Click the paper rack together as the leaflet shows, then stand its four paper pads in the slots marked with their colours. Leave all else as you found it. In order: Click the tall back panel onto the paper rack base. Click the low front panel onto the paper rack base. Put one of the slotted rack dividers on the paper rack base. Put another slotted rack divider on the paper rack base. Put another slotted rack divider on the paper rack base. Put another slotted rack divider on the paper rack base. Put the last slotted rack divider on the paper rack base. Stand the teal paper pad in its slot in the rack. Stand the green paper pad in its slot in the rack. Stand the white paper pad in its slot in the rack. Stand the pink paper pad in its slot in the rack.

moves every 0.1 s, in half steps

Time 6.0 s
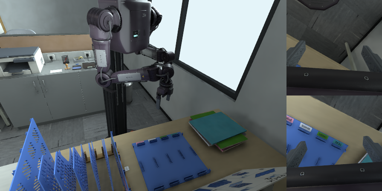C532 R538631438500600500560500580110e450594449 L548630498500600500560500580110e497582573

R497498501 L497498501
R498498499
R499498493497496498500
R502496485492490498500
R503492474486486497500
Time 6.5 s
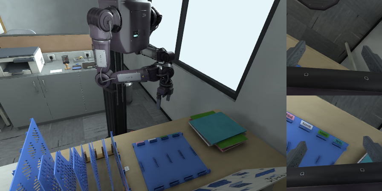C532 R538631437500600498558501581110e450594447 L548630498500600500560500580110e497582573

R504488463481480496500 L498500499
R505484455477474496500
R505480446471468498500
R505478438468464500500
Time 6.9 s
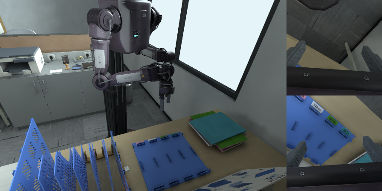C532 R539628428504598483544514589110e449593435 L548630498500600500560500580110e497582573

R502474430465462501500
R499472424461458504500
R495468419459456507500
R491466415457456511500
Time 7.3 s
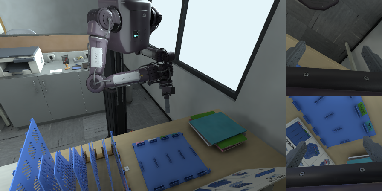C532 R540623412511590458515540590110e446587417 L548630498500600500560500580110e497582573

R485464412456456517500
R478462408456456521500
R470458406456458526500e475424413
R462454403456462530500e472416418
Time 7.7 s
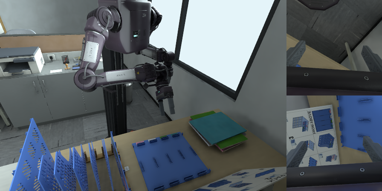C532 R535613389518572433474569567110e441573397 L548630498500600500560500580110e497582573

R454452401457464536500e469414432
R446452404460468539500e464414446
R444450411463472541500e466418458
R462448433464472548500e483434470
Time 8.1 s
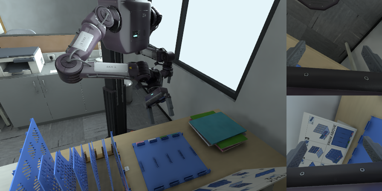C532 R526604370519556419444573538110e433553384 L548630498500600500560500580110e497582573

R484444455464468556500e499450477
R494444465466470557500e506460481
R493446467468474553500e504462484
R491452472471480548500e502468488
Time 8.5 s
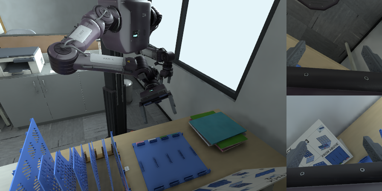C532 R522593359519541411413549504110e433543380 L548630498500600500560500580110e497582573

R492458477475484541500e503474490
R495464484479486534500e506478494
R497470489483490530500e504482493
R498476492487494523500
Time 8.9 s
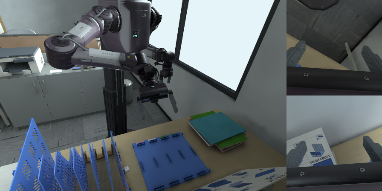C532 R520584354519531407403520486110e433538378 L547630498500600500560500580110e497582573

R497484496492496514500
R498490499496498507500
hold
R498498503
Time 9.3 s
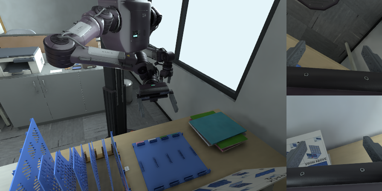C532 R520581353519528406402509483110e433537378 L548630498500600500560500580110e497582573

hold
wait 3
R500496504
R499496506
hold
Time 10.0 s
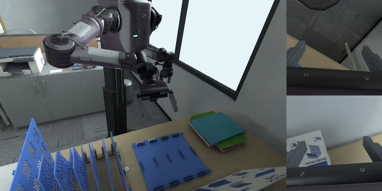C532 R520581353519528406402509483110e433537378 L548630498500600500560500580110e497582573

hold
hold
B501501498
B505504489
B512510475
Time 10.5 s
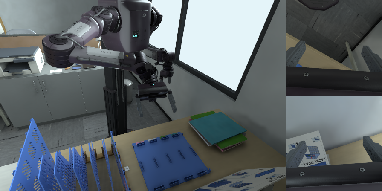C532 R519581353518528406402510485110e433537378 L548630497500600500561500579110e499582573

B519515461
B526519449
B531523440
B534526433
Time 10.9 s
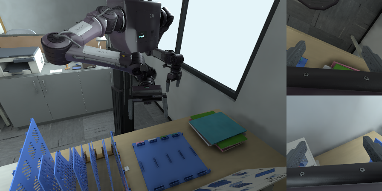C532 R508581346501528404400509502110e428537385 L562630483500600500574500567110e522582567

B536527428
R496498503 B537526427
B535525430
B532523436
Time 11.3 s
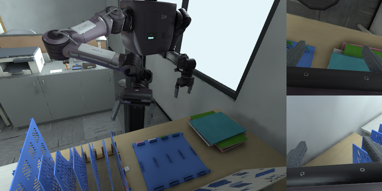C532 R493581341480528406403509523110e422537396 L575630463500600500587500550110e554582554

B528521445
B522517455
B515512468
L497498505 B508507482
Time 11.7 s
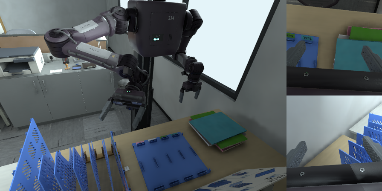C532 R484581339469528409407509535110e420537404 L580630450500600500592500539110e573582541

hold
hold
hold
hold
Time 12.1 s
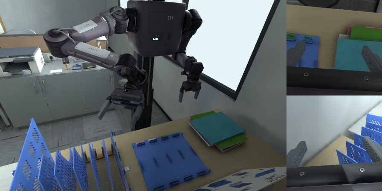C532 R482581340468528409407510535110e420537405 L579630451500600500592500538110e574582541

hold
hold
hold
hold
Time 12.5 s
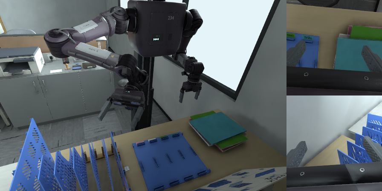C532 R483581339468528409407509535110e420537405 L580630450500600500592500538110e574582540

hold
R479496500511492501460 L508498502494510494460
R461496496520486505460 L517496503488518489460
R455492498520484505460 L518496505486518488460
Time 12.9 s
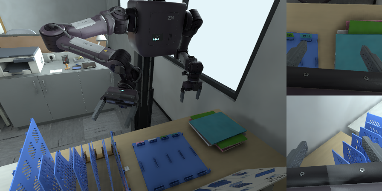C532 R477581338474536411405504530099e415533409 L582630450505600495595497530098e578580543

R459492500519486504460e464440532 L515496506488518489460
R462494499520488502460e462448543 L514496503488516489460
R463498500520488502460e463468555 L515496502488516489460
R465498501517486503460 L515496502490518490460
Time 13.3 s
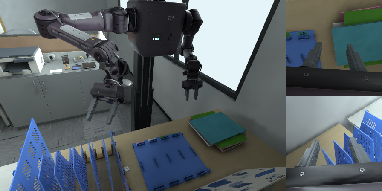C532 R469580338482548414402499520050e407522418 L585629451512598485598490518040e590575548

R463496500517486503471 L515496502488518489473
R459494500519484504500 L515494502486518488500
R459492500520484502500 L515496502486518488500
R458494502520484502500 L513496501486520488500
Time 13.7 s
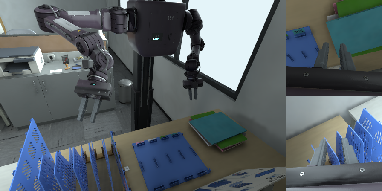C532 R459579338491560421400495508029e401518431 L588628450519594473598482506021e610565548

R461494501519484504500e486498542 L512494500488520489500
R465494501515488502500 L509494500489516491500
R471494502512490500500 L509498505491514492500
R473498503511490501500 L509498505492512493500
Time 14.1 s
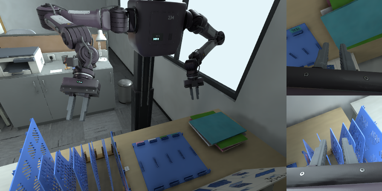C532 R452579337497568427400494498029e399518439 L591627450521591463597476496021e636549533

R473494503511490501500 L507498508493510492500e530486459
R472494505509490500500 L509498509493510492500e519496467
R475494504509490500500 L512498507493510492500e508500482
R476494502511490501500 L509498505493512492500e501504494
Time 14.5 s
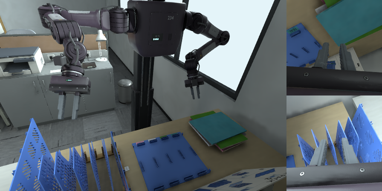C532 R446578338502574432401493490029e398518443 L593626451523587457595470490021e640546527

R464494503515486502500 L512496502488518489500
R434492504523474499500 L521492503479530479500
R415488508529466498500 L528488507472540473500
R425486511524468498500 L530486508469544469500
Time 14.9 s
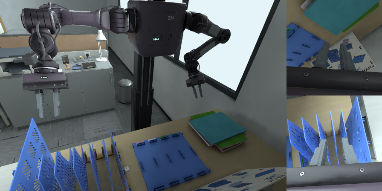C532 R434576338513583446404497472029e398517445 L597625451524577441586455476021e641543528

R453490510515478497500 L529486505471544470500
R481496505507490499500 L529484502470544472500
L529486505470544472500
L528486507468544471500
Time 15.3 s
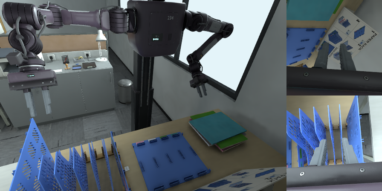C532 R427576339519587454407500462029e398517443 L604621451513554417559428463021e643533530

L525484509468546471500
L522484510471546470500
L522486510471544470500
L522486510470544472500
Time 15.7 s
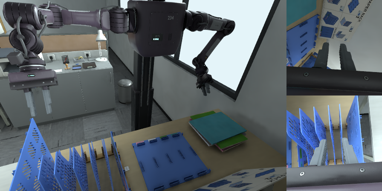C532 R427575339519587454407500462029e398517443 L608619453495535407531412465021e644529529

L521486512470544472500
L521486512470544472500
L519488511472540473500
L515490511478532478500
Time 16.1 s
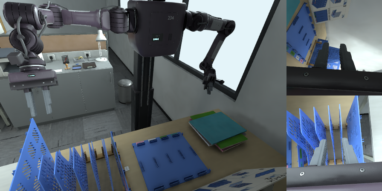C532 R428575339519587454407500462029e398517443 L614616455467517407499402483021e644529529

L509494509486522488500
L504496505494510494500
hold
hold
hold
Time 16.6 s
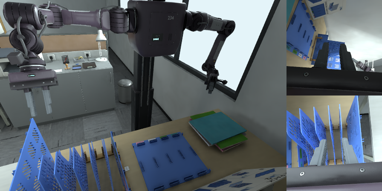C532 R428575339519587454407500462029e398517443 L614615456461514409494401487021e644529529

hold
hold
L500500504
hold
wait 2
